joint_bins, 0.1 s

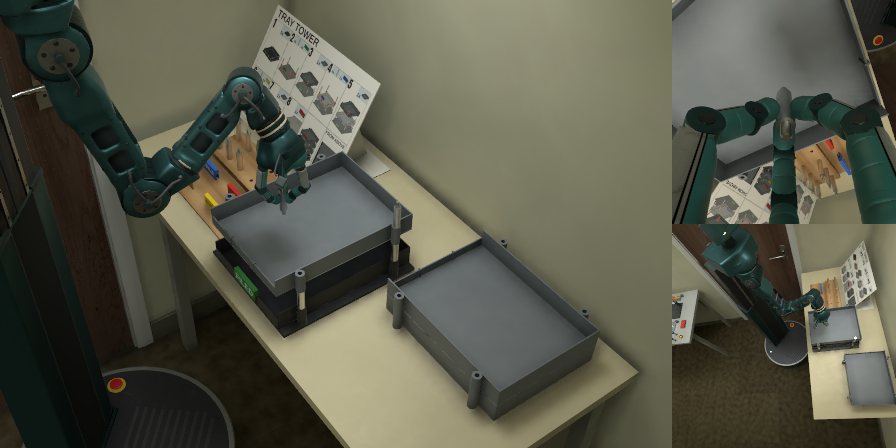R joints -27 9 127 -27 -106 -144, 403 125 237, -2 7 -100, -93 36 4, 9, tips 0 -13 152, 13 7 152, -10 6 152. Torso joints 783. Base. Camera 634 -1141 1363, -7 73 -68, 99 10 0

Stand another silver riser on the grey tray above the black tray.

144 127 127 137 134 118 0 128 128 128 128 128 128 128 128 128 128 128 128 128
